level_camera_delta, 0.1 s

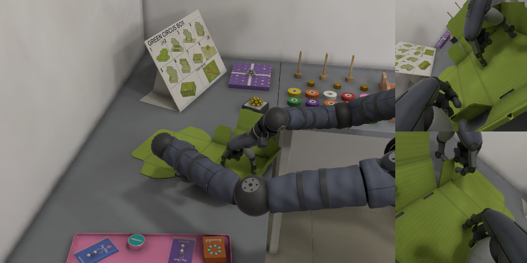R 134 947 1275, -1 100 0, -94 -1 33, 61, tips 13 -6 124, 14 96 126, 6 44 73, -10 41 65, -21 39 58. L -37 919 1224, -4 98 21, -42 17 -89, 10, tips 17 -29 106, 18 -65 108, 6 -44 74, -10 -40 66, -21 -39 59. Base. Camera 962, 0 54 84, 100 -1 0

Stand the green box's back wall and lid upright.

R501515501500500499498t502503501i501501500m500500499r500500500l501500499 L498502501500500500493t500495500i500505500m500500500r499500500l501500500 B500500500
